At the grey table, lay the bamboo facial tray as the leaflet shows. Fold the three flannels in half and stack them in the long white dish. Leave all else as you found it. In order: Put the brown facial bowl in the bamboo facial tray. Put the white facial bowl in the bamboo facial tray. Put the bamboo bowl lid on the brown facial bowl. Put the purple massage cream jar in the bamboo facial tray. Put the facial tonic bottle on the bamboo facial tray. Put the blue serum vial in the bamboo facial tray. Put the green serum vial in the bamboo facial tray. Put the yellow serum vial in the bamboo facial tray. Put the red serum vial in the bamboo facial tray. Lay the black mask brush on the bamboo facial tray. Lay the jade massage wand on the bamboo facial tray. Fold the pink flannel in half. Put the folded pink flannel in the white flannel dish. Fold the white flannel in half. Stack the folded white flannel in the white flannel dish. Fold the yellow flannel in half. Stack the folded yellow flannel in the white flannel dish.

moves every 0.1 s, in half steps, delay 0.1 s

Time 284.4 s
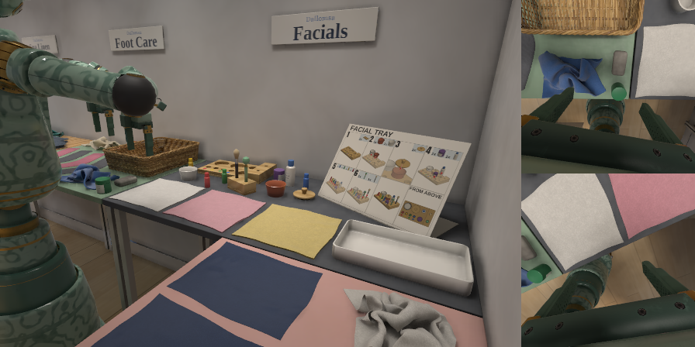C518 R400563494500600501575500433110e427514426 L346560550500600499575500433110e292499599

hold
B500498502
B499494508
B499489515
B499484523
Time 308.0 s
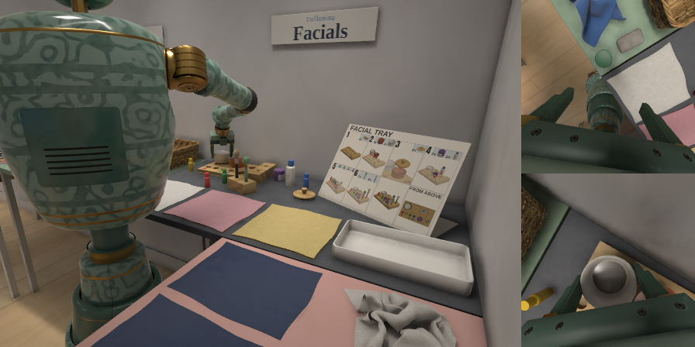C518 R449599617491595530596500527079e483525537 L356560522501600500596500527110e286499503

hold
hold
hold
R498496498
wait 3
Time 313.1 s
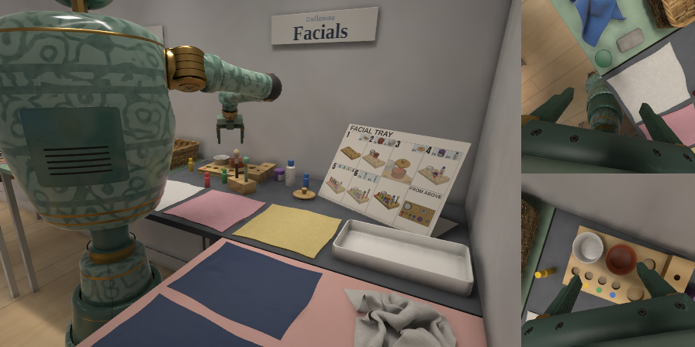C518 R465577597498596529600502502092e507512521 L356560522501600499596500527110e286499503

R560486430494530501500
R562488428494528501495
R560490428494528501500
R560492430496528500495
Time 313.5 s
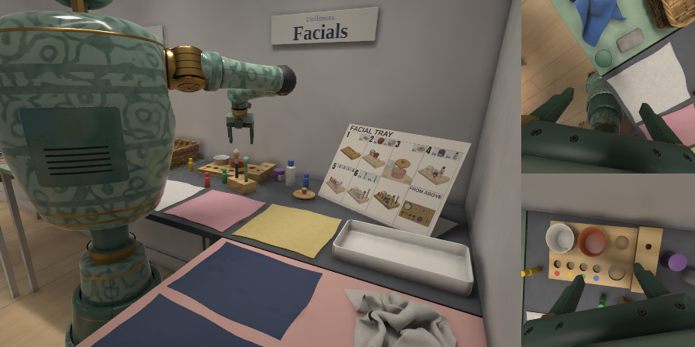C518 R479574582503597526598502480081e517506508 L356560522501600499596500527110e286499503

R562494430496528500500
R562494430494526501495
R562494432494526503500
R560498432496526502495
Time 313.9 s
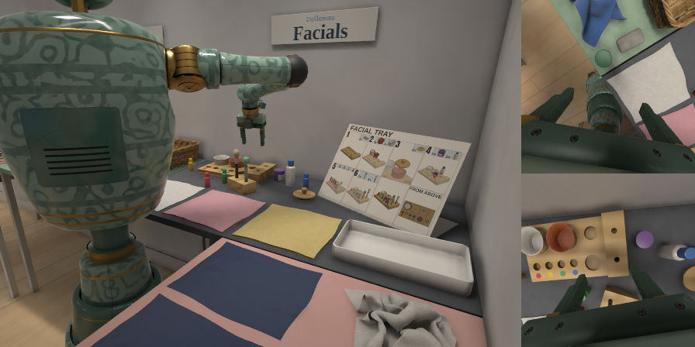C518 R493573567507597522592502461071e523498494 L356560522501600499596500527110e286499503

R560498432496526500500e514472434
R561498434496524500495e509476439
R563502434496524500500e505474441
R565504434496524500495e501472443
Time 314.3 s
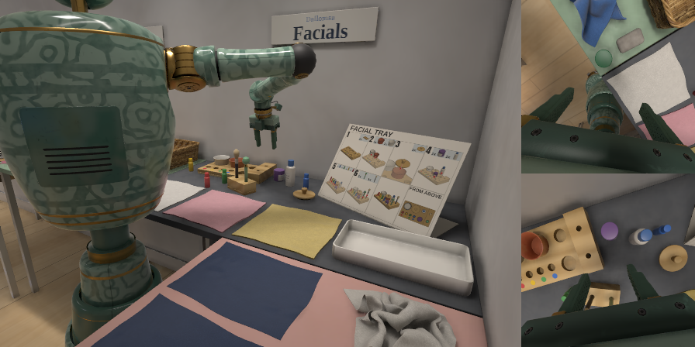C518 R507573552510598518583502444061e525491479 L356560522501600499596500527110e286499503

R565504434496524500500e499474442
R565508436496524500495e496476450
R563512438496524500500e496482452
R563518438496522500495
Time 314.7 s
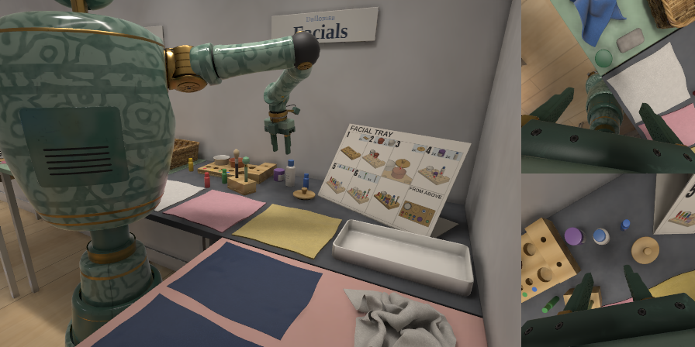C518 R520575540512598514572501431051e525487470 L356560522501600499596500527110e286499503

R562526444498514500500
R560534448500508500500
R553548455
R542560465e502518504
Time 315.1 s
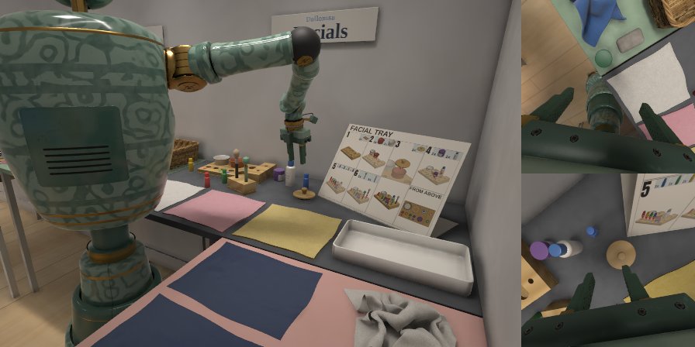C518 R534584527513598512565500424046e524486462 L356560522501600500596500527110e286499503

R528564479e506526515
R517560488e507528521
R507544495
R502526498
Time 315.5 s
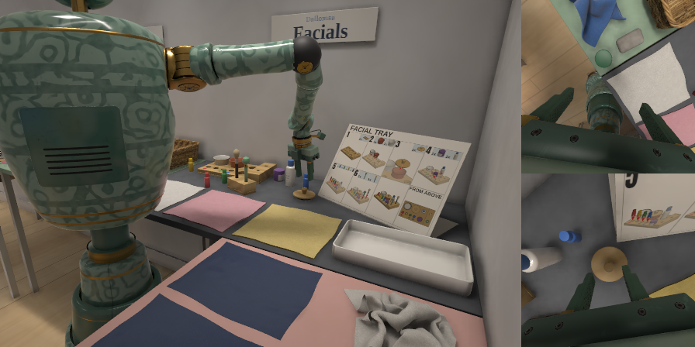C518 R539596524513598511565500424046e525491466 L356560522501600500596500527110e286499503

hold
R498502498
hold
hold
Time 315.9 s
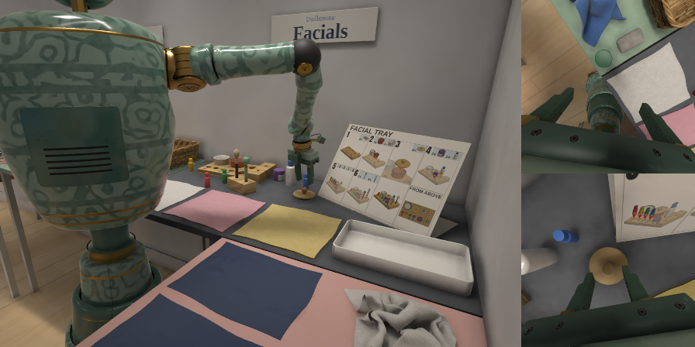C518 R539598524513598512565500424046e525491467 L356560522501600500596500527110e286499503

R500504502
R502510502
R502520502
R502530502
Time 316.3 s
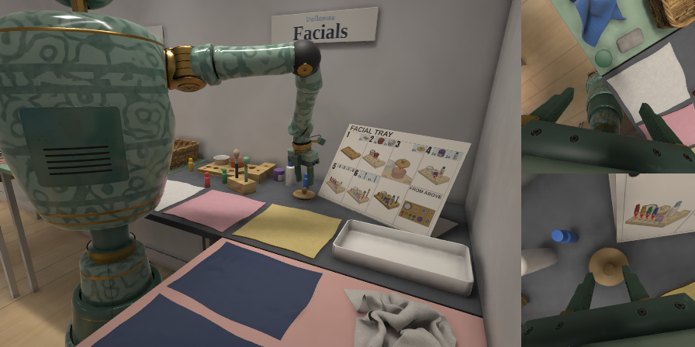C518 R539601524513598511565500424046e525492469 L356560522501600500596500527110e286499503

R502534502498502500500
R502532500
R500522500500500500500
R500512500
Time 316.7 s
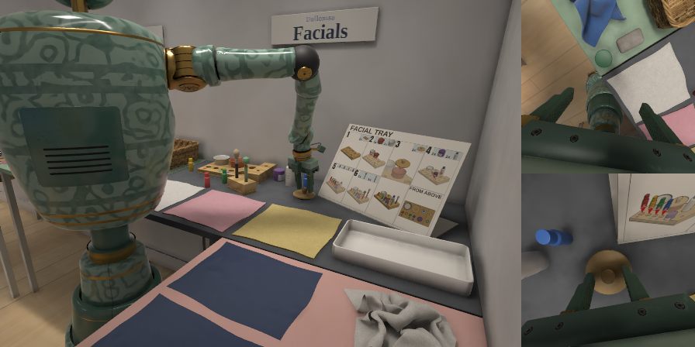C518 R539608525513599511565500424046e526495474 L356560522501600500596500527110e286499503

R500506498
hold
hold
R500498500500500500494
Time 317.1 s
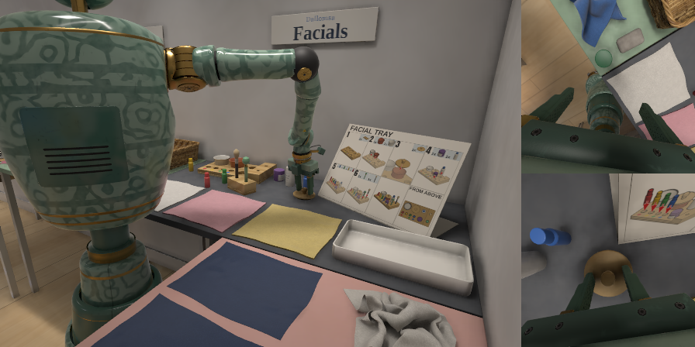C518 R539609524513599511565500424046e526496475 L356560522501600500596500527110e286499503

hold
R500498500500500500494
hold
R500500498500500500494
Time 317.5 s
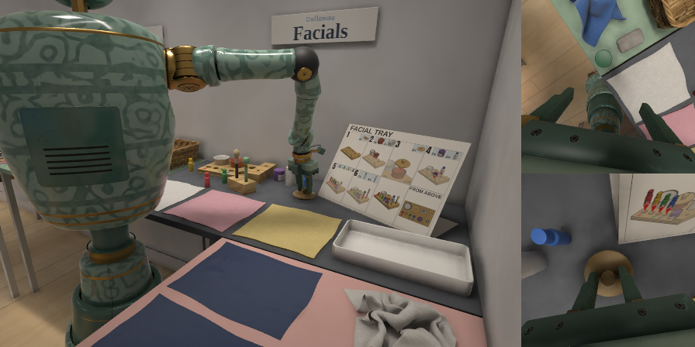C518 R539608525513599511565500424035e526496475 L356560522501600500596500527110e286499503

hold
R500500500500500500494
hold
R500498500500500500494
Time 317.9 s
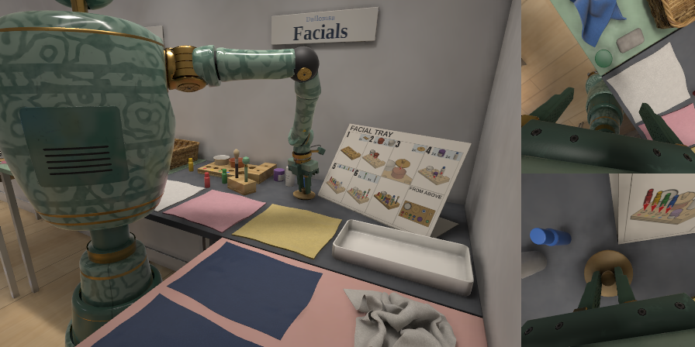C518 R539609524513599511565500424023e526496475 L356560522501600500596500527110e286499503

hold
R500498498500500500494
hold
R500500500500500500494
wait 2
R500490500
